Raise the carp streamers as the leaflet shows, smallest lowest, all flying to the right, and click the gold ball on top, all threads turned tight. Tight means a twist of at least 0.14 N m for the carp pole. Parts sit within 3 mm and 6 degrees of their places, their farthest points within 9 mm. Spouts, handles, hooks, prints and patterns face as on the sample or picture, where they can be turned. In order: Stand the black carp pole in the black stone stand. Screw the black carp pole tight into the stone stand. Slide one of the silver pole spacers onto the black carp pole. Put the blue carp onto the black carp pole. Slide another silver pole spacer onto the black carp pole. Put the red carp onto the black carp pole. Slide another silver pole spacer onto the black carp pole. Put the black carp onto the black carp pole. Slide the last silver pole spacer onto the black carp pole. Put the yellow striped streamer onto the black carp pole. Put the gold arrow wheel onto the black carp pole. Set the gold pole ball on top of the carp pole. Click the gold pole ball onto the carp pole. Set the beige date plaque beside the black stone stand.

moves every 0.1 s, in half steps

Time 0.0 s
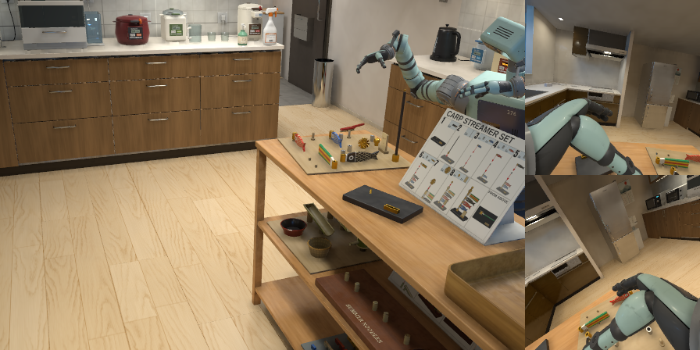C522 R611597776480540410407521529081t513490603i518589604m503590605e682630838 L663590654437551558575523562081t513510603i518411604m503411605e746616594

R503496499 L503498499
R504490500e531464510 L503488502e517474498
R507474504499500502500e572406522 L507472504499500502500e544432499
R509460505e581374522 L510460503e553414504
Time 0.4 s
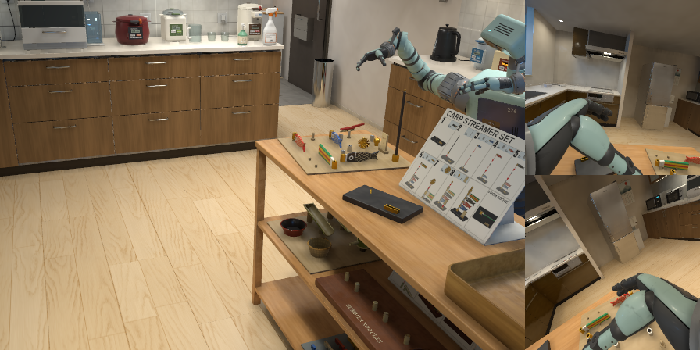C522 R611593776480539410407521529081t513490603i518589604m503590605e690621840 L663586654436551558575524561081t513510603i518411604m503411605e750608594

R508462502e562376516 L509464500e544428508
R501480498e542402507 L500482496501500498500e528456507
R495496497501500498500e522440501 L494500494e514480503
R495502497e508478498
